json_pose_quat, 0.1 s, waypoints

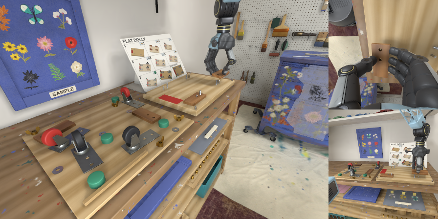R 482 -538 101, -3 2 -100, 96 -26 -3, 30, tips 0 -29 175, 30 23 177, 0 24 178, -30 25 177. Base. Camera 357 304 321, 42 -77 -48, -89 -46 -4
{"arm": {"position": [0.482, -0.538, 0.101], "rotation": [0.015, -0.794, -0.608, 0.005], "gripper": 0.030, "thumb": [0.000, -0.029, 0.175], "index": [0.030, 0.023, 0.177], "middle": [0.000, 0.024, 0.178], "ring": [-0.030, 0.025, 0.177]}, "base": [0.000, 0.000, 0.000]}

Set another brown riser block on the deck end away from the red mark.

{"arm": {"position": [0.475, -0.555, 0.093], "rotation": [0.014, -0.785, -0.619, 0.006], "gripper": 0.016, "thumb": [0.000, -0.008, 0.167], "index": [0.030, 0.014, 0.175], "middle": [0.000, 0.015, 0.175], "ring": [-0.030, 0.017, 0.175]}}
